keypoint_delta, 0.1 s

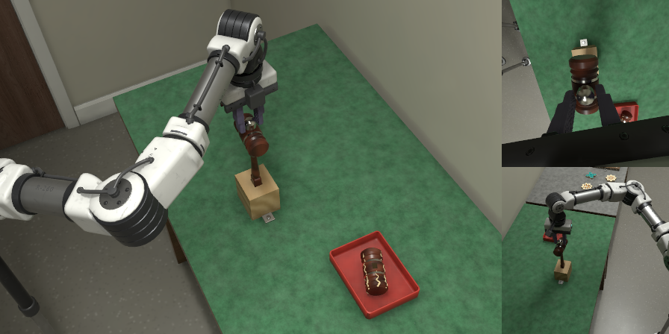R -73 922 877, 0 100 0, 86 0 51, 30. Camera 1189, -6 77 64, 100 8 0

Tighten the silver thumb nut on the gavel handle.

R500500500519500482481500519
